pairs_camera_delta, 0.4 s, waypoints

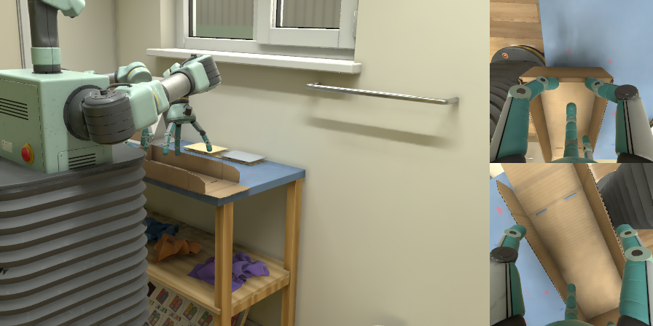R -195 -41 1650, 9 100 -2, -99 10 12, 142, tips 0 -82 146, 71 41 147, -71 41 147. L -367 -66 1789, -3 96 27, 17 -26 95, 48, tips 0 33 147, 27 -15 146, -27 -16 147. Base. Camera 483, 2 -97 -26

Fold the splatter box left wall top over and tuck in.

R: position x=+5 y=+5 z=-13 rotation rx=+3.3 ry=-3.1 rz=+1.7 grip=-26 thumb thumb_x=+0 thumb_y=+15 thumb_z=+0 index index_x=-16 index_y=-9 index_z=+0 middle middle_x=+16 middle_y=-10 middle_z=+0 | L: position x=+7 y=-18 z=-10 rotation rx=-0.8 ry=+0.4 rz=-0.8 grip=+32 thumb thumb_x=+0 thumb_y=+15 thumb_z=+0 index index_x=+17 index_y=-10 index_z=+2 middle middle_x=-8 middle_y=-5 middle_z=+0 | base forward=+0 left=-1 turn_left=+0.0
